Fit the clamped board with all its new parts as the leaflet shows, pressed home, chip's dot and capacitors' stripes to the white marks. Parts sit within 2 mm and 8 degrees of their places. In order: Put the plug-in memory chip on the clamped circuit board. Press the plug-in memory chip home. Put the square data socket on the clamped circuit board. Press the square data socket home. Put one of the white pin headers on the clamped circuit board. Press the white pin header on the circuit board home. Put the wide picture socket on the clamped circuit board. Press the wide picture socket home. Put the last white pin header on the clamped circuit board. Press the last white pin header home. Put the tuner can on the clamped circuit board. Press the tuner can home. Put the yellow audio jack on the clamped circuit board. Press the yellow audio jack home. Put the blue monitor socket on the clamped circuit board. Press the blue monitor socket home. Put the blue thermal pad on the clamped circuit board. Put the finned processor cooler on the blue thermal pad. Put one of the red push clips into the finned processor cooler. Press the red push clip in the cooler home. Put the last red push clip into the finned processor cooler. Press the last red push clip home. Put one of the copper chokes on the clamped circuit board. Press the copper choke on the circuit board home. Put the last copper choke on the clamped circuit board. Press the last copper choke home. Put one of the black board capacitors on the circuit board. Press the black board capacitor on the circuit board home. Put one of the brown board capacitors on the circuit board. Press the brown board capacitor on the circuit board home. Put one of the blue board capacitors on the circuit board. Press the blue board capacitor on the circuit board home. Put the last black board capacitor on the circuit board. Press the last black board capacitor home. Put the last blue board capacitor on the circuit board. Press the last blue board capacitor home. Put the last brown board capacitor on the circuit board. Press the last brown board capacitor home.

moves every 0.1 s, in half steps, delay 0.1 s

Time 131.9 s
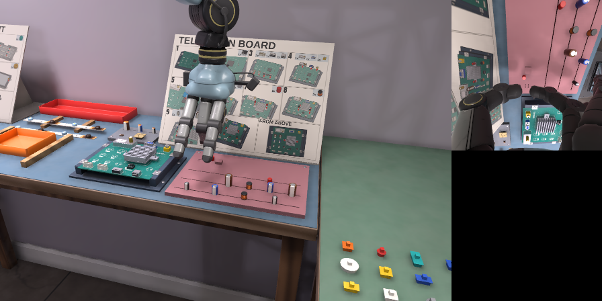C526 R494583433499600495476495403012t500480658i530624657m500515660r470625657e418440391

R504532502t500501500i500501500m500500501r500500499
R502530502t500501500i500500501m500499500r500499500
R502524500t500502501i500501500m500502501r500501499
Rt500502500
hold
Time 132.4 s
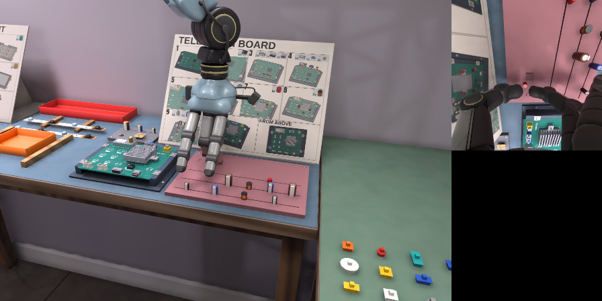C526 R495591433499600495476495403009t500481658i530624657m500514660r470624657e420445394

hold
hold
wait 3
R498506502
R496510504
R498514504
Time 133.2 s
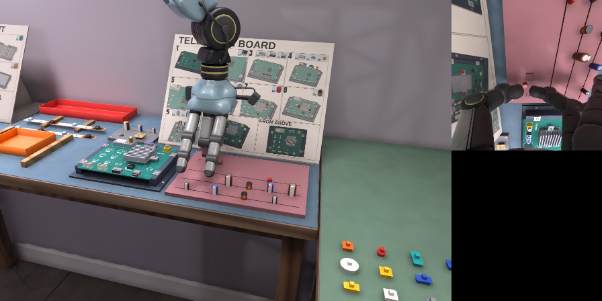C526 R494591433499600495476495403009t500482658i530625657m500515660r470625657e420445394

R500512502
R500508498
R500506498
hold
hold
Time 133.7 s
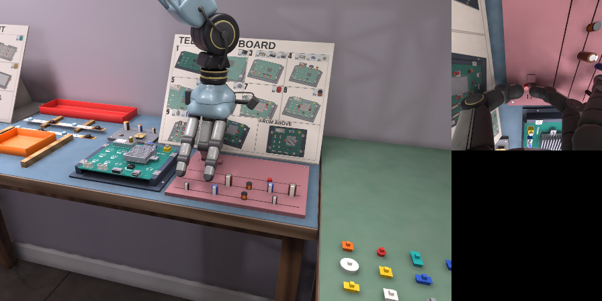C526 R494593434499600495477495403009t500482658i530625657m500515660r470625657e421447395

Rt500502500m500498500
Rt500505500m500495500
hold
Rt500505500m500495500
Rt500500499m500499499
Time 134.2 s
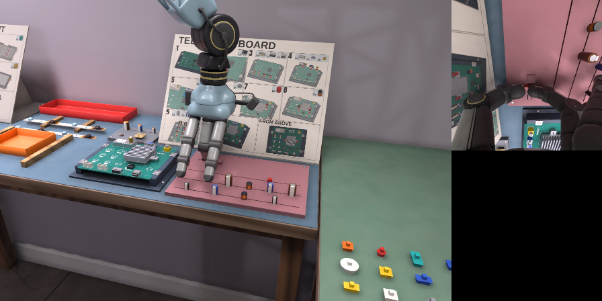C526 R494594434499600495476495403003t500486658i530625657m500511660r470625657e421447395

Rt500499499i500498502r500498502
Ri500497503r500497503
Ri500497503r500497503
Rr500498501
Rt500501500i500499500m500499500
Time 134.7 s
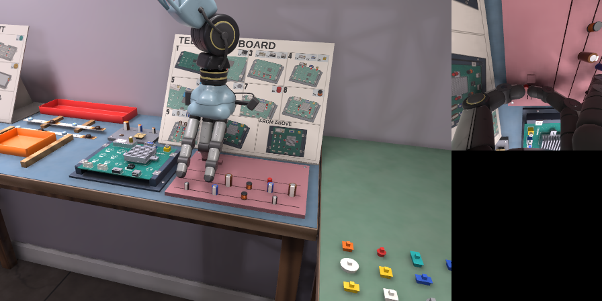C526 R494594434499600495476495403003t500485658i530623659m500511660r470623659e421447395

Rr500501499
hold
hold
R500496500
R500492500
